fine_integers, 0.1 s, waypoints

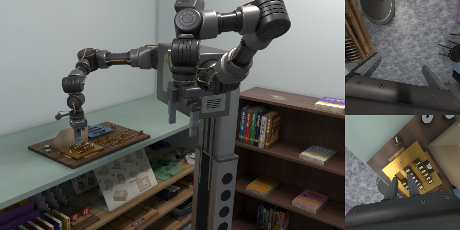R 484 -309 88, 0 0 -100, 0 -100 0, 25. L 382 505 420, 0 0 -100, 0 100 0, 110. Base. Camera 888 1362 762, -46 -84 -30, -88 47 4
48410,-30935,8763,31398,-39,-2,2472,38203,50455,42010,-6,31408,7,11000,0,0,0

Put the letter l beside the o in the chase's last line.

50537,-30780,9003,31015,-4844,-12,2472,38267,50392,41985,-5,31415,11,11000,0,-1,1
